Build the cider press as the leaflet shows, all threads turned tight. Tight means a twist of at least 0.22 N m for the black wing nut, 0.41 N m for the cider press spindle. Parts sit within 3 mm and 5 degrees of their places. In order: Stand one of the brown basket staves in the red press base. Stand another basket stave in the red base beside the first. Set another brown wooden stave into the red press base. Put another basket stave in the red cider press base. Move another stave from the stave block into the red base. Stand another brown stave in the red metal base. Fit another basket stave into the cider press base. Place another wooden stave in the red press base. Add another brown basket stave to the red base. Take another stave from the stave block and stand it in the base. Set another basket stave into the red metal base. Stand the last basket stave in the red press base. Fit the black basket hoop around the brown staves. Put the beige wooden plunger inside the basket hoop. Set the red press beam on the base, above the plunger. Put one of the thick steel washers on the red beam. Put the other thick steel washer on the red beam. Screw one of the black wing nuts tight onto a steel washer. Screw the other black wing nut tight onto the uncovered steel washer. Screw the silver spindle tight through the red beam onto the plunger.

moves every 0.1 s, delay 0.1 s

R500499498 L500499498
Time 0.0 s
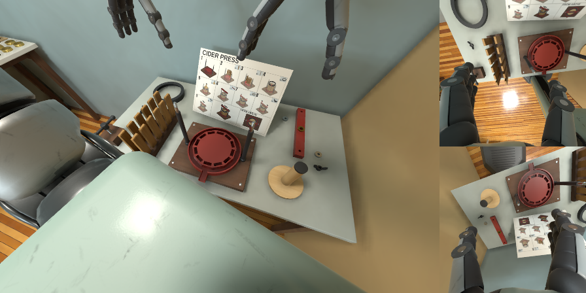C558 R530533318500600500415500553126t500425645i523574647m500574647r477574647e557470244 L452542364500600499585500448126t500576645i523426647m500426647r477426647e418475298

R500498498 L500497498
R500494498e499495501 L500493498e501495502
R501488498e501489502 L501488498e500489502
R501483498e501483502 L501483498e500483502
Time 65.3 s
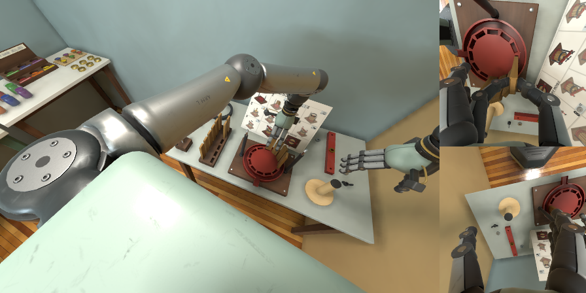C558 R618607291500600500415500553126t500425645i523574647m500574647r477574647e629509221 L572648359494600493541508591005t500513644i523422645m500491646r477414642e513551330

hold
L497502499
L497505499
L498506498
L498507498
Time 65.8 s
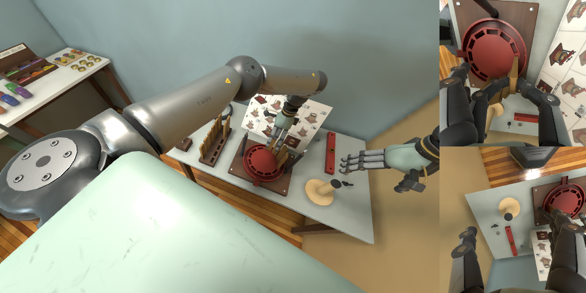C558 R618607291500600500415500553126t500425645i523574647m500574647r477574647e629509221 L572649359494600493541508591005t500513644i523422645m500491646r477414642e513552329

L497509499
L497510499
L497510498
L497510498
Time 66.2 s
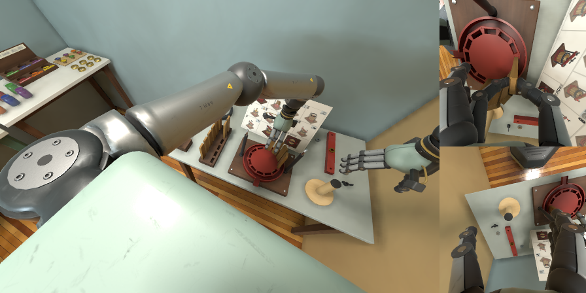C558 R618607291500600500415500553126t500425645i523574647m500574647r477574647e629509221 L572653359494600493541508591005t500513644i523422645m500491646r477414642e514555328

L497505499
hold
hold
hold
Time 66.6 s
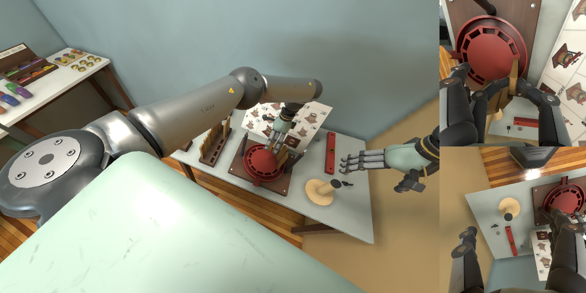C558 R618607291500600500415500553126t500425645i523574647m500574647r477574647e629509221 L572655359494600494541508591005t500513644i523422645m500490646r477414642e515557328

Lt500488494m500519491
L497501498t500501500m500501500
Lm500499500
hold
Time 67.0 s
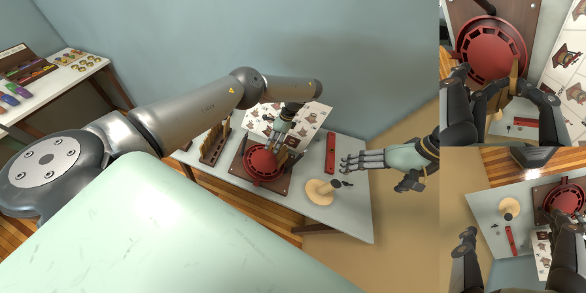C558 R618607291500600500415500553126t500425645i523574647m500574647r477574647e629509221 L572655359494600493541508591008t500514644i523422645m500489646r477414642e515557327

Lt500501500
Li500498499m500500499r500499499
L497497498t500505500i500497499m500496499r500498499
L497493499500499499500t500509500i500487493m500490500r500491494
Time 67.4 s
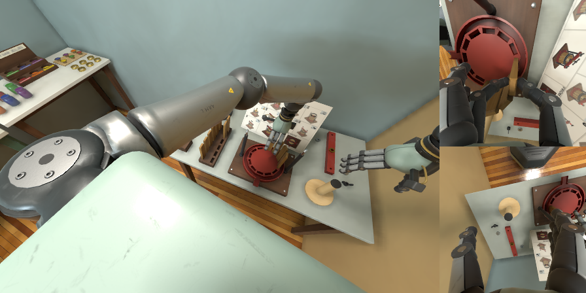C558 R618607291500600500415500553126t500425645i523574647m500574647r477574647e629509221 L572656359494600493541508591011t500516644i523421644m500487646r477414642e515557327

L495481501500492499500t500509500i500483490r500490493
L491470505500484500500t500505501i500484490m500494501r500493495
L481466515500476500500t500501501i500488491r500496496e481480519
L472469524499470499500i500492494r500496497e470478523
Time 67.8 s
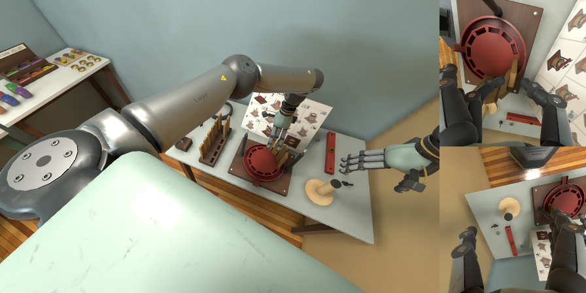C558 R617607291500600500415500553126t500425645i523574647m500574647r477574647e629509221 L570647361496600493526508596027t500524645i523404635m500479646r477405636e511552332

L462478534499468499500i500495496r500496496e466482524
L456489539499469500500m500501500r500495496e468493521
L452496539499469500500i500499499e465501521
L449499534500470499500r500496497
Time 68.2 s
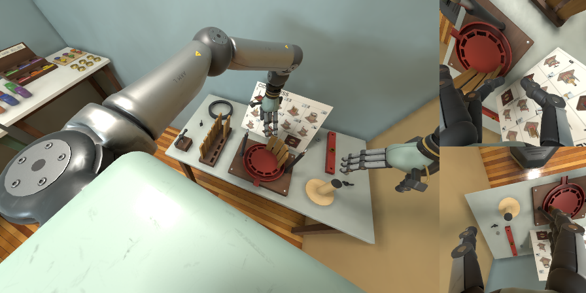C558 R618606291500600500415500553126t500425645i523574647m500574647r477574647e629508221 L554638376500600492479508597027t500523645i523398630m500479647r477403634e496543343

L443499525500471499500r500496496
L439500516500471500500r500496496e441497518
L438502510500470500500e441495512
L442505505500470499500r500498498
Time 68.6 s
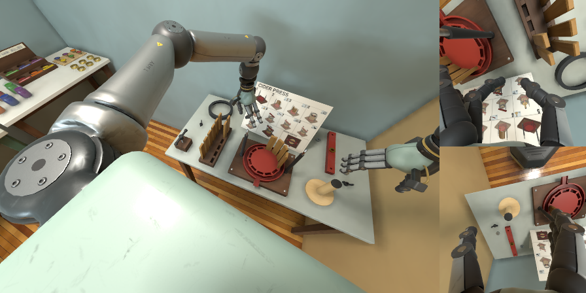C558 R618607291500600500415500553126t500425645i523574647m500574647r477574647e629509220 L530639387505600493439508578026t500523645i523397629m500479647r477401633e471544352

L450514503500471499500
L459521503500473500500
L476524502499480500500r500497498
L491522500500488500500
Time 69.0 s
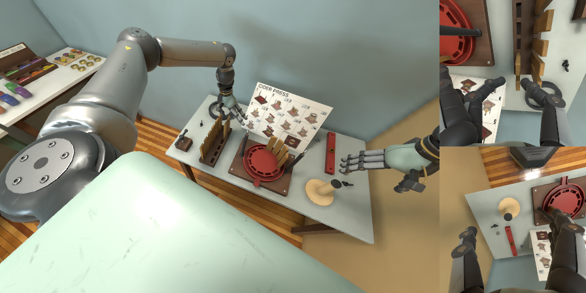C558 R618607291500600500415500553126t500425645i523574647m500574647r477574647e630509221 L511646389508600496412509547026t500523645i523397629m500479647r477403634e448547354

L498514499500495500500r500496496
L500505498r500496496
Lr500497497
hold
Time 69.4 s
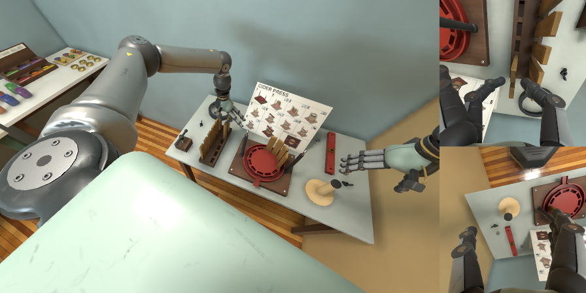C558 R618607291500600500415500553126t500425645i523574647m500574647r477574647e629509221 L509652389508600496409509541026t500523645i523397629m500479647r477399630e446552353

L499499499
hold
hold
hold
L501499499
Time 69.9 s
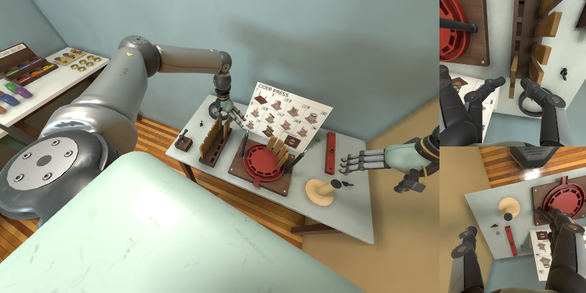C558 R618607291500600500415500553126t500425645i523574647m500574647r477574647e629509221 L509652389508600496409509541026t500523645i523397629m500479647r477398629e446552353

L502499499
hold
hold
hold
L500509500
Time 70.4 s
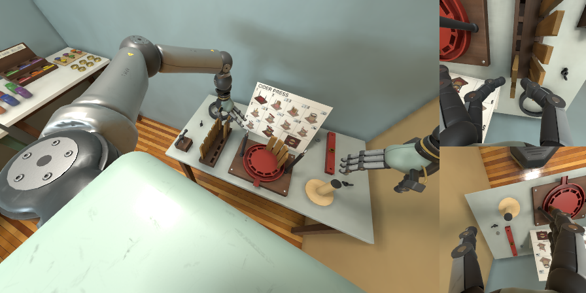C558 R618607291500600500415500553126t500425645i523574647m500574647r477574647e629509221 L510652389508600496409509541026t500523645i523397629m500479647r477398629e447552353

L500518500499500500500
L500521500
L500518499t500498500m500502500
L499512498t500494500m500505500
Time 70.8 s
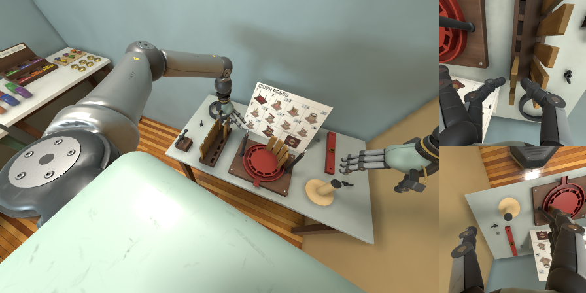C558 R618607291500600500415500553126t500425645i523574647m500574647r477574647e629509221 L510658390508600495409509541026t500523645i523397629m500479647r477398629e449555353

L499505499m500505500
Lt500494500m500505500
Lt500494500m500505500
Lt500495500m500505500
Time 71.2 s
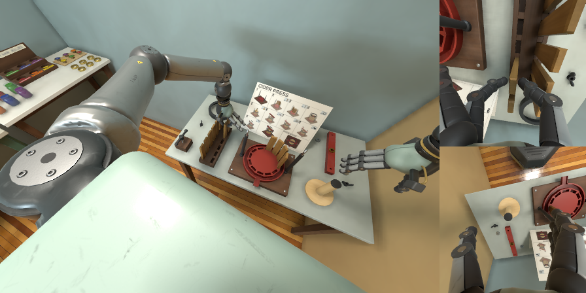C558 R618607291500600500415500553126t500425645i523574647m500574647r477574647e629509221 L510662389508600495409509541016t500518645i523397629m500484647r477398629e450557353

Lt500495500m500505500
Lt500499500m500501500
Lt500490496i500503502m500515493r500502502
L500497499t500482490i500506505m500528484r500505504
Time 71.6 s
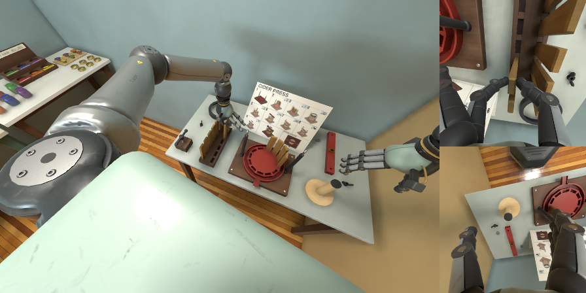C558 R618607291500600500415500553126t500425645i523574647m500574647r477574647e629509221 L510662389508600495409509541009t500514646i523398629m500487647r477398629e450557353

L500486499t500475486i500506505m500537476r500506505
L501474498i500506505m500535477r500506505
L506465495500504500500i500506505m500536477r500506505
L513461490500510500500i500507505r500507505e508476501
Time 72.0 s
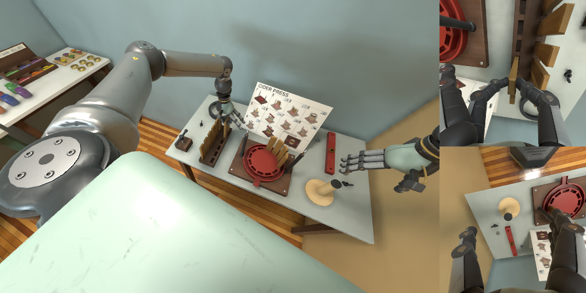C558 R618607291500600500415500553126t500425645i523574647m500574647r477574647e629509220 L511655389508600495409509541005t500512644i523404635m500489646r477404634e449554353

L526465484500517500500i500507504r500507505e520478501
L538471478500522500500i500507504r500507504
L544478474500524501500i500507504r500507504
L547481473501524500500i500507504r500507504
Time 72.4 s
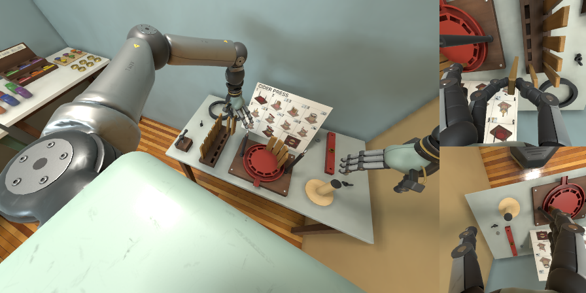C558 R618607291500600500415500553126t500425645i523574647m500574647r477574647e629509221 L523641382507600493424509564005t500512644i523413640m500489646r477412640e455546354

L549484471501524500500i500507504r500507504
L547487472500523500500i500506503r500507503
L547491472500526500500
L546498473500528499500e550494484
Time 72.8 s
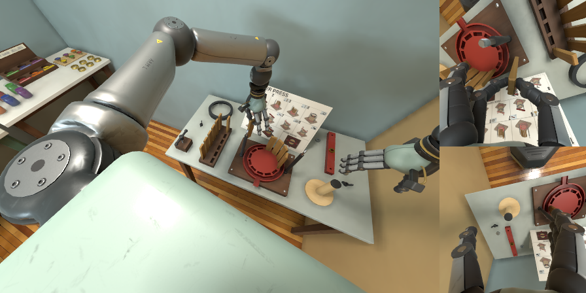C558 R618607291500600500415500553126t500425645i523574647m500574647r477574647e629509221 L544635370504600492452509587005t500512644i523420644m500489646r477420644e472542351

L539510477501525499500
L531521481501522500500
L516524489500515500500
L505521495500509499500
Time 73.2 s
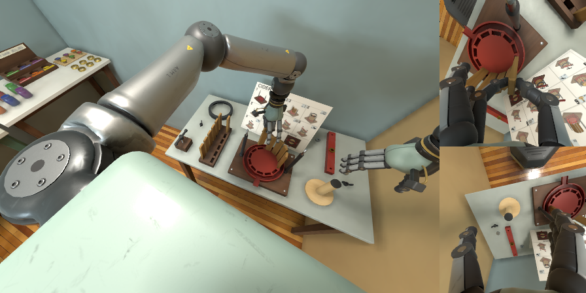C558 R618607291500600500415500553126t500425645i523574647m500574647r477574647e629509221 L560641361500600491486509599005t500512644i523421645m500489646r477422645e491542345

L498513500
hold
L498500499
hold
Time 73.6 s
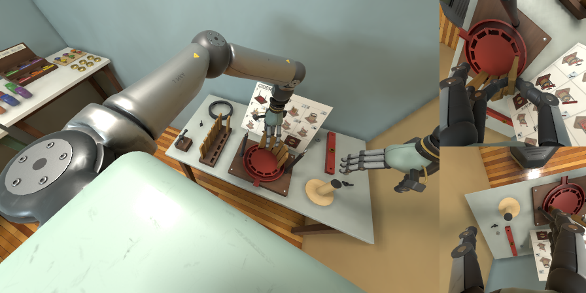C558 R618607291500600500415500553126t500425645i523574647m500574647r477574647e629509220 L561645361501600491490509599005t500512644i523421645m500489646r477422645e494545343

hold
hold
L498499500
hold
L497499500
